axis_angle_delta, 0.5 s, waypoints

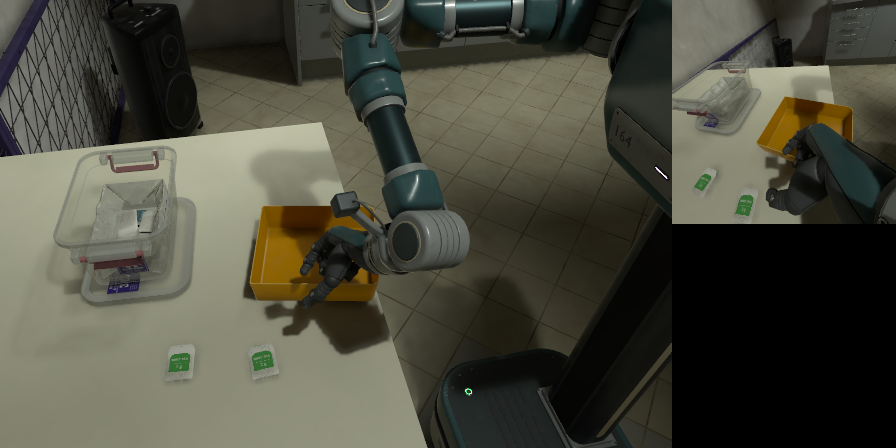R 520 -30 854, 66 7 -75, -9 -98 -17, 35, tips 15 12 124, 15 81 125, 6 44 75, -10 40 66, -21 39 60. Camera 574 444 1432, -14 -71 -69, -98 20 0

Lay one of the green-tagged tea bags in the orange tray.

position: 3.0 3.9 -5.0; rotation: -0.71 -0.43 0.55 14.0; gripper: 3.5; thumb: 0.0 0.0 0.0; index: 0.0 0.0 0.0; middle: 0.0 0.0 0.0; ring: 0.0 0.0 -0.1; little: 0.0 0.0 0.0
